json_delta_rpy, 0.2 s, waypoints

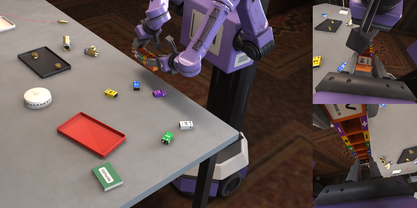R 439 -61 129, 0 -55 -83, 100 -3 1, 27. L 440 58 113, 0 -91 -41, -100 0 0, 44. Camera 1221 1063 853, -50 -63 -60, -81 59 6

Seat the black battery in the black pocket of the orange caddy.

{"right": {"position": {"x": -0.1, "y": 0.0, "z": 0.2}, "grip": 0.40}, "left": {"position": {"x": -0.1, "y": -0.1, "z": 0.2}, "rotation": {"roll": -0.1, "pitch": 0.0, "yaw": 0.0}, "grip": 0.32}}
